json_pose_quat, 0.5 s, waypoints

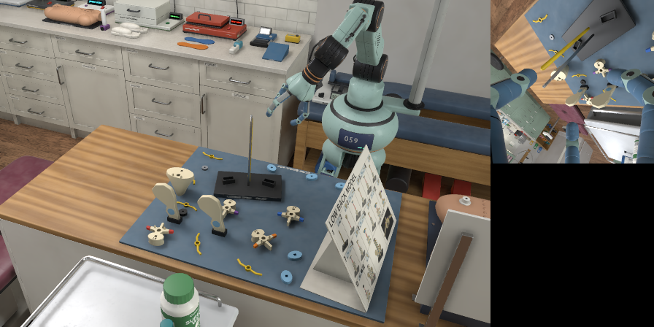R 587 -237 353, 0 -53 -85, 86 43 -27, 92, tips 0 -54 147, 47 27 147, -46 27 147. Base. Camera 1875 28 1054, -79 -23 -57, -30 95 3
{"arm": {"position": [0.587, -0.237, 0.353], "rotation": [0.136, 0.479, 0.834, -0.238], "gripper": 0.092, "thumb": [0.000, -0.054, 0.147], "index": [0.047, 0.027, 0.147], "middle": [-0.046, 0.027, 0.147]}, "base": [0.000, 0.000, 0.000]}

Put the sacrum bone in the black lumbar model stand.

{"base": [0.035, -0.082, -0.019]}
